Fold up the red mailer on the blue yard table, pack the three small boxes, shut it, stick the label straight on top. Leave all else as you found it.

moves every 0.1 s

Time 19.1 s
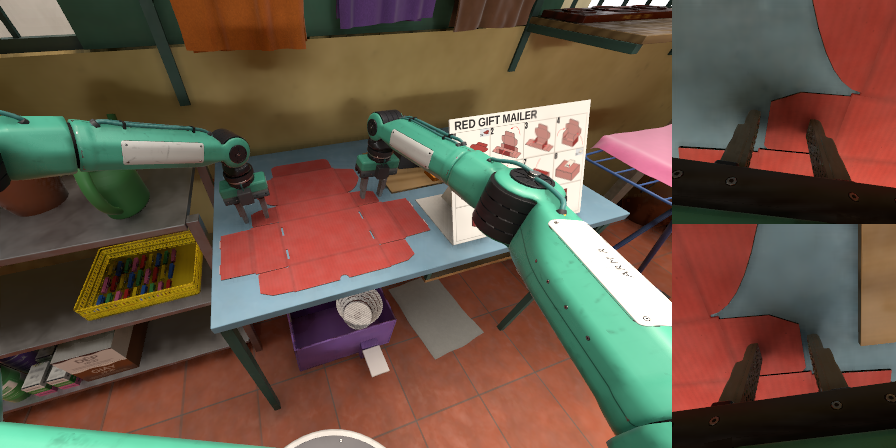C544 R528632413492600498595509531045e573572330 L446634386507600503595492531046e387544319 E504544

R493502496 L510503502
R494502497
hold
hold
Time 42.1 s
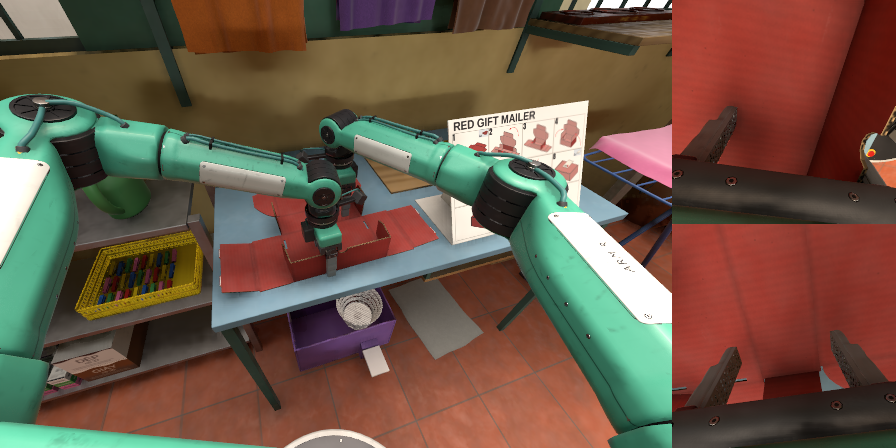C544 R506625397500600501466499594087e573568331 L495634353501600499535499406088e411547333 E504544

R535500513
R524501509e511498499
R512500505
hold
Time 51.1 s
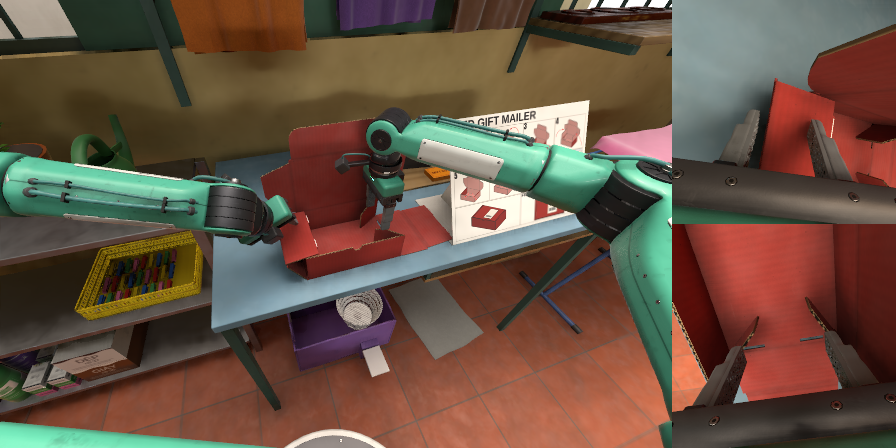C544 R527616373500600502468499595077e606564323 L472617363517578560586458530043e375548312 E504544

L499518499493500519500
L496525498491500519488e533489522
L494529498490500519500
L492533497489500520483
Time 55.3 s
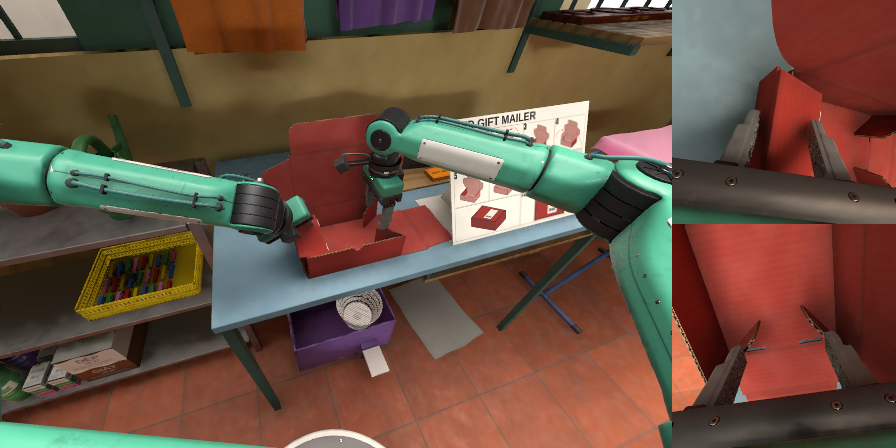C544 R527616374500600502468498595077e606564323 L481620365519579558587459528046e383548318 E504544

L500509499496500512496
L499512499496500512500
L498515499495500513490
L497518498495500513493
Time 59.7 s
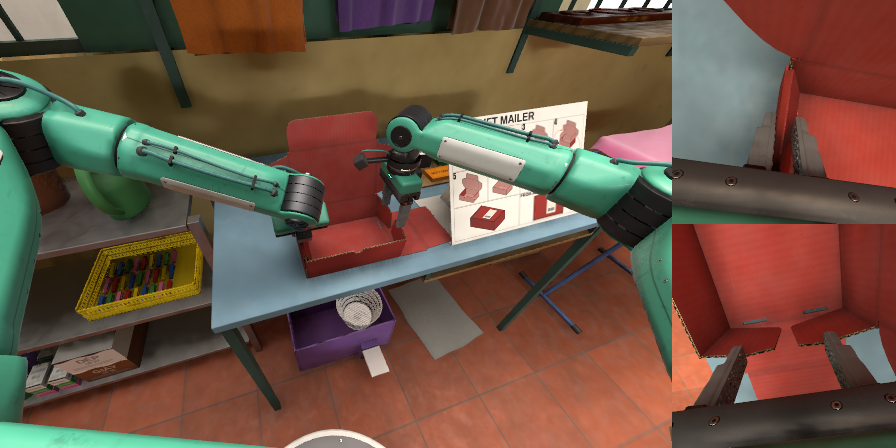C544 R537615374500600501472499596075e612565320 L479623365485585550596500529016e404539329 E504544

L495518496
hold
hold
hold
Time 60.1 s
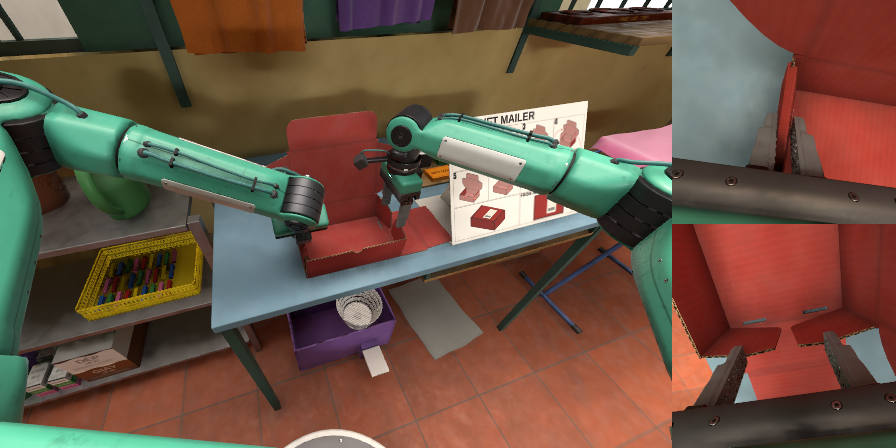C544 R537615374500600501472499596075e613564320 L479625365485586549596501529014e404540329 E504544

L496513497496500502504
hold
L497509498497500502511
R500508499 L498503497498499502500
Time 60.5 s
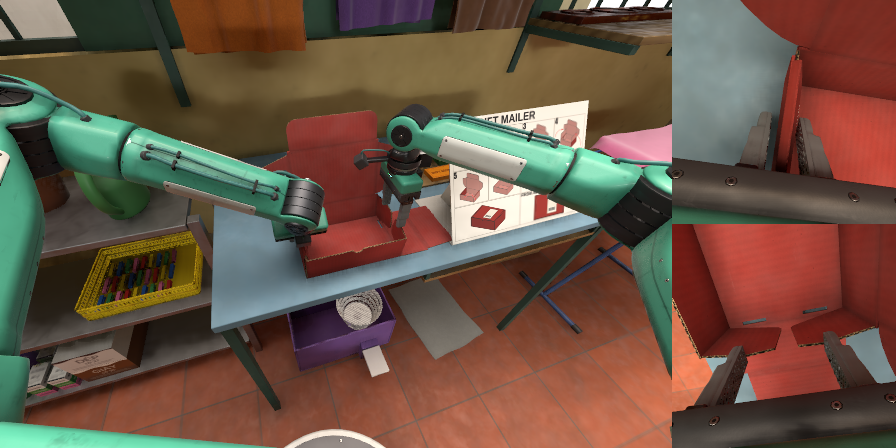C544 R537615374500600501472499596075e613564320 L479627364484587547596502528025e404541328 E504544

R501507499499499500500 L500495498
L500493498
R500507498499500500497
hold
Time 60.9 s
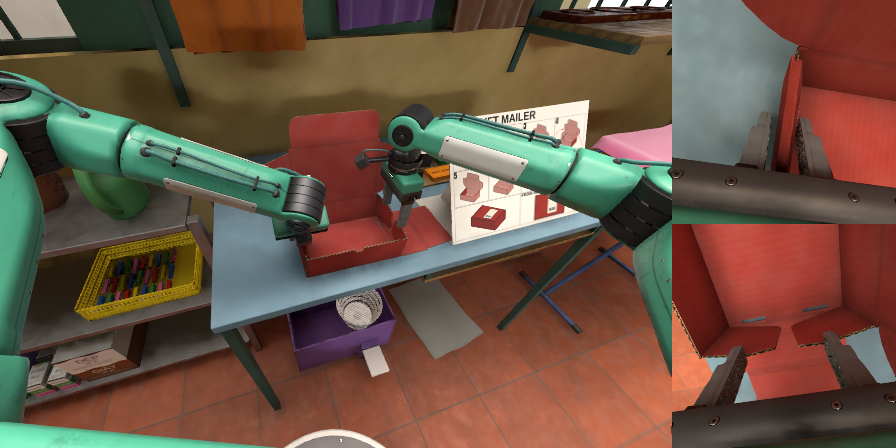C544 R537615374500600501472499596074e613564319 L479625363483587546596503529025e404540328 E504544

R499508498499500500492 L499500500
R500509498 L499502500
R500509498500499500497 L499504500
R501510498 L499504500
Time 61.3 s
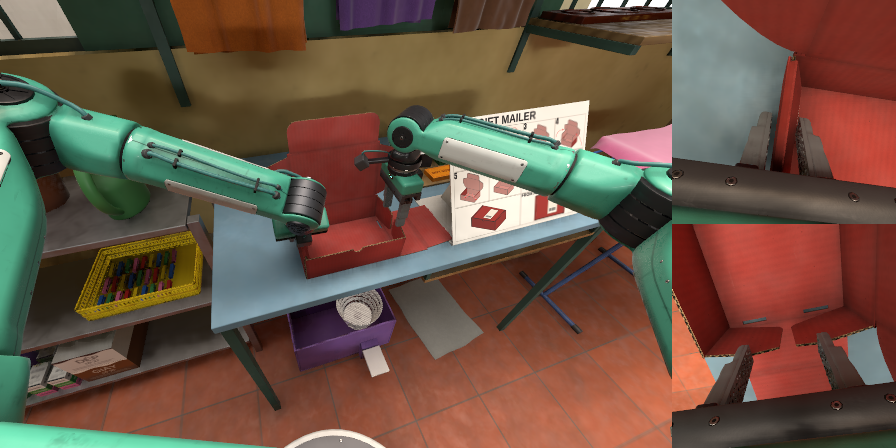C544 R537616374500600501471499596063e613565319 L479627363483587546596503529024e405540328 E504544

L499503500
L500502499
hold
hold
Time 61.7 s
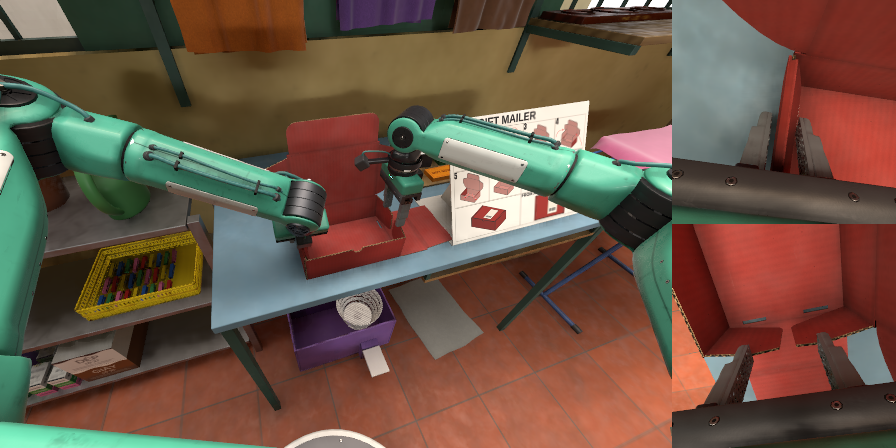C544 R537616374499600501471499596063e613565319 L479627363483587546596503529024e405541329 E504544

L500500500500500500497
hold
hold
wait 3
L496500499500500501493
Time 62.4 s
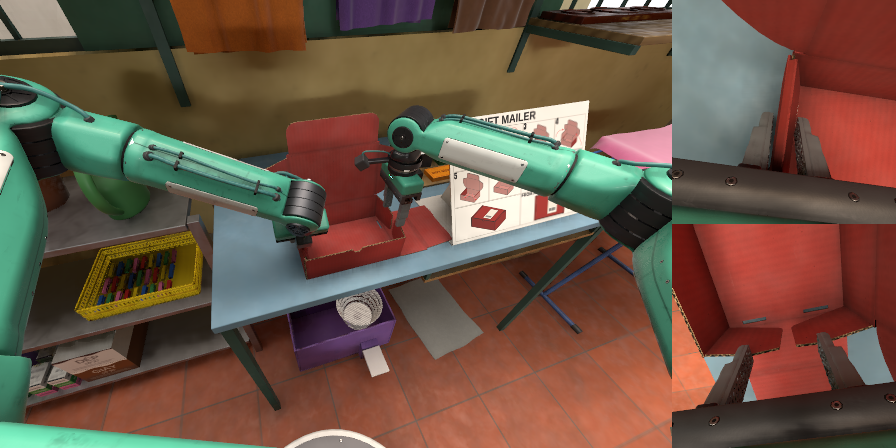C544 R537616374499600501471499596063e613565319 L479627363483587546596503529022e405541329 E504544

L493500498500499501487e497497498
Re499500501
L495501499
hold
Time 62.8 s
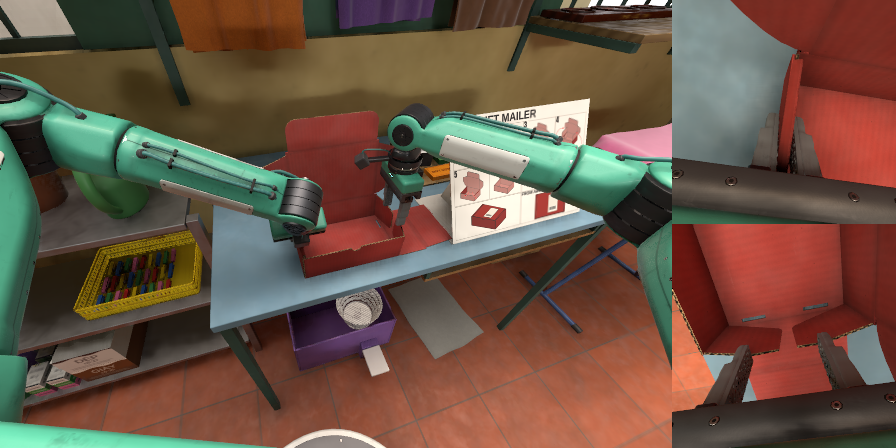C544 R537615374499600501471499596064e613563319 L478626363484587547596502529011e403540328 E504544

L496501499500500501497
hold
hold
R501508498 L497503499
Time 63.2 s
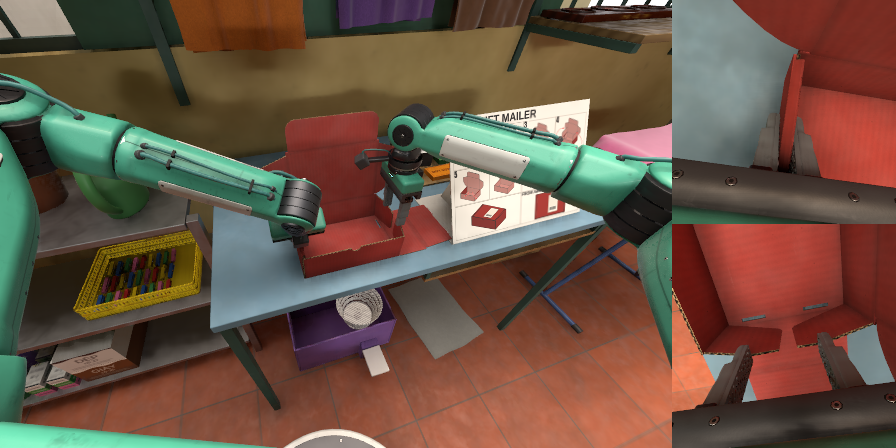C544 R537615374499600501471499596064e613563319 L477627363484587547596502529010e403540328 E504544

R501506498 L497505499
R501505499 L497508499
R501503499 L497512499
L497516499
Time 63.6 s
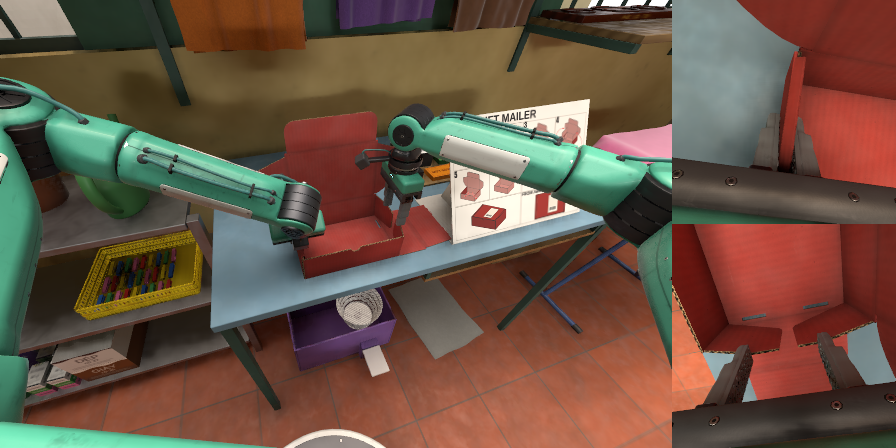C544 R537615374499600501471499596064e613563319 L477629363484587547596501529010e403541328 E504544

L498516499
L498515499
L498518499e507506505
L498520500e509509506
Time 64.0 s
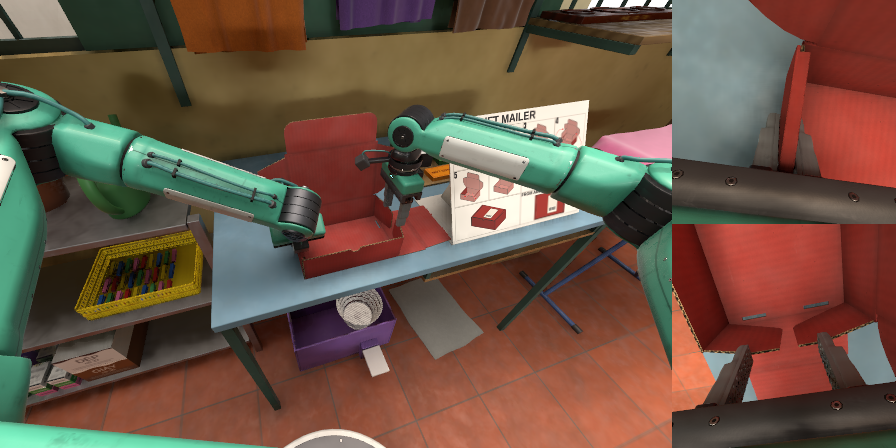C544 R537616374500600501471499596064e613563320 L477632363484587546595501530010e403543329 E504544

L498521500e509512506
L497522500e507512505
L497522501e508512505
L497522501
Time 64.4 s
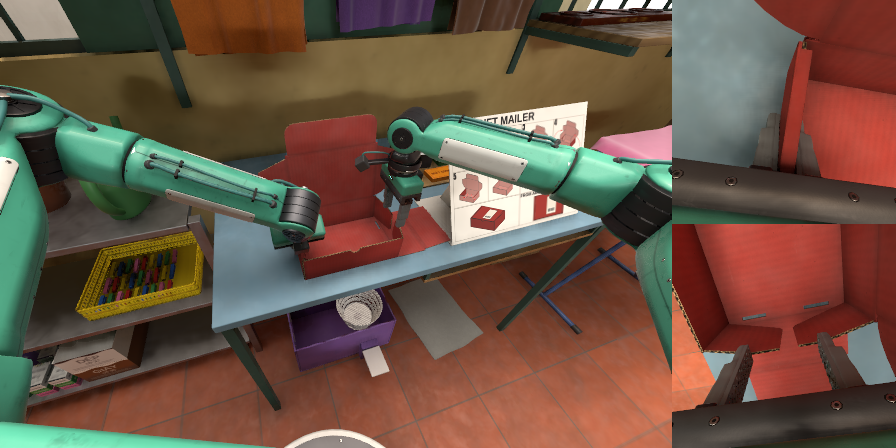C544 R537616374500600501471499596063e613563320 L477633363485589544595501530010e403544330 E504544

hold
hold
R502492496499501500500 L496517502
R504482494499503500505 L496512502
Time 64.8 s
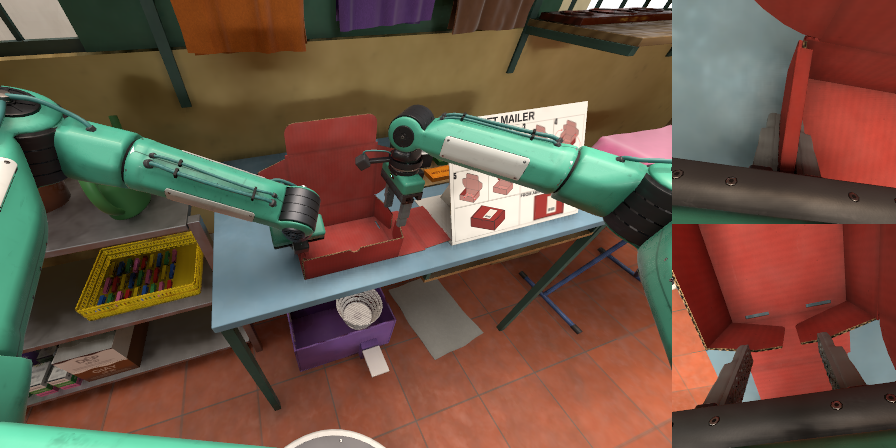C544 R538614373500600500472500596064e614563320 L477633363485589543595501530010e403544329 E504544

R504480496500511500500 L496507502
R503487499499520500509 L496502502
R503494501498525500500 L497500502
R502498501498526500505 L496499502
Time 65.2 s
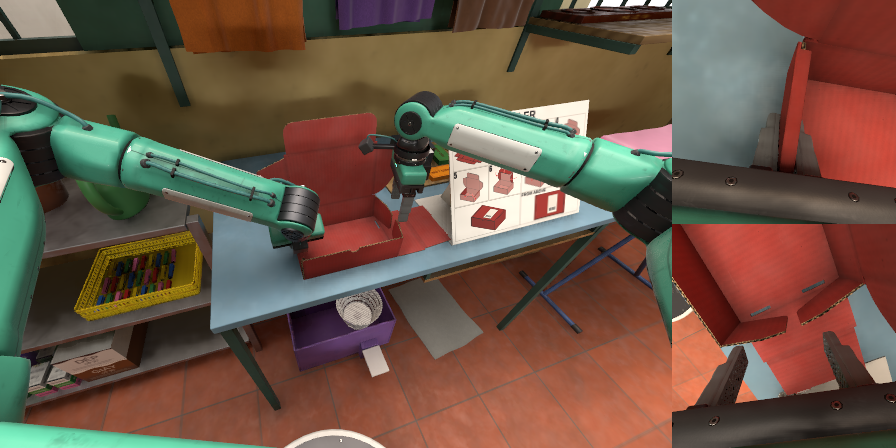C544 R539609372499600498500502600079e615561318 L477632362485589544595501530010e402543328 E504544

R502500501499527501500 L488499498
R501501502499527501505 L480499495503500503500
R501501502499526500500 L473500492e483497491
R501500502499526500506 L471500491e480497489
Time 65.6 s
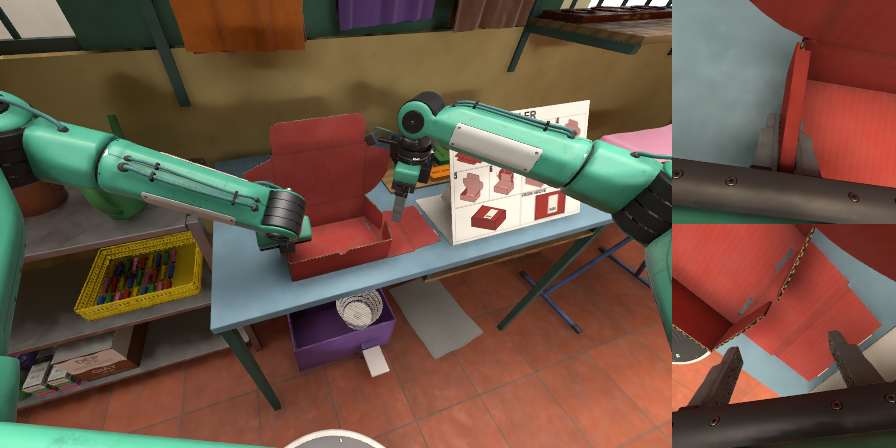C544 R540610373497600497538503593090e615562318 L469631360484588545595502530010e397542325 E504544

R502500502499526501500 L470500490e477498487
R502501503499527501505 L471501491e476499486
R502501503498527501500 L477504493
R502501503498526501505e500501500 L484507495
